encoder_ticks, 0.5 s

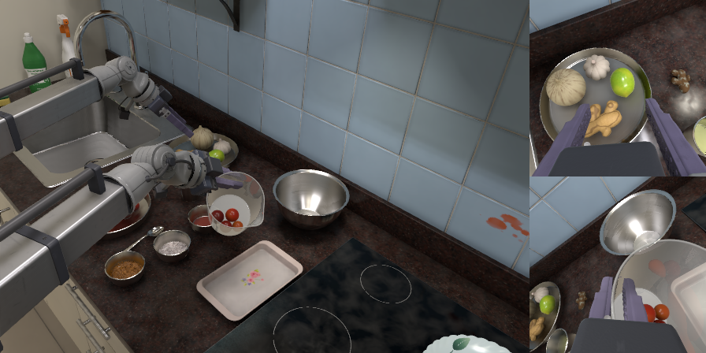R joints -20 90 116 -23 -38 70, 816 49 185, 82 5 -57, -33 -77 -55, 11. L joints 20 174 205 27 -61 -46, 925 386 134, 59 -21 -78, -33 -94 0, 61. Torso joints 699. Camera 297 -534 749, 59 56 -58, 71 -70 4
1820,90,116,1789,1617,2839,11,2273,174,205,2354,1357,1523,61,699

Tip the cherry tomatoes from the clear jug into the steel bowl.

1894,145,170,2215,1657,2588,1,2274,174,205,2355,1357,1522,61,698
